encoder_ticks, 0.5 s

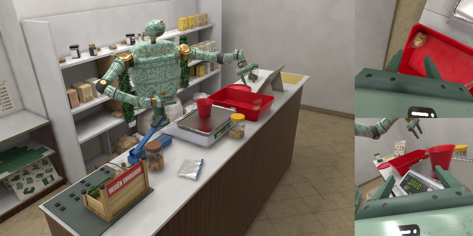R joints 69 46 -103 107 17 30 28, 388 -8 206, 10 99 -4, 99 -10 1, 100. L joints 51 67 -31 89 91 -105 -9, 513 531 271, 44 18 -88, -68 -58 -45, 53. Torso joints 532. Base. Camera 2074 -607 942, -84 31 -44, 37 93 -5
2830,2573,870,3265,2241,2388,2370,100,2630,2805,1692,3062,3085,858,1944,53,532,0,0,2048

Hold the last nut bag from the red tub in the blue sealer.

2830,2574,871,3265,2241,2388,2370,100,2624,2714,1695,2872,3011,974,1724,56,532,0,0,2048
